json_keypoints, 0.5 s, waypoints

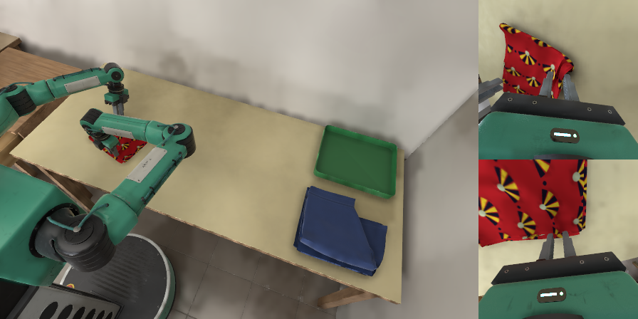R 468 88 33, -1 0 -100, -21 -98 0, 19. L 663 189 39, -37 0 -93, 93 0 -37, 22. Base. Camera 27 -628 1006, 52 16 -84, 34 -94 4
{"right": {"points": [468.7, 88.1, 153.5, 471.9, 106.8, 33.4, 463.9, 69.1, 33.5]}, "left": {"points": [706.6, 189.3, 150.4, 682.2, 188.8, 31.0, 643.0, 188.7, 46.5]}, "base": [0.0, 0.0, 0.000]}

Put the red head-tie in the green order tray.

{"right": {"points": [466.3, 81.2, 184.0, 474.7, 100.7, 64.3, 457.1, 66.5, 63.7]}, "left": {"points": [681.9, 198.7, 187.7, 668.5, 195.0, 66.7, 628.2, 197.5, 78.4]}, "base": [0.1, 0.0, 0.000]}
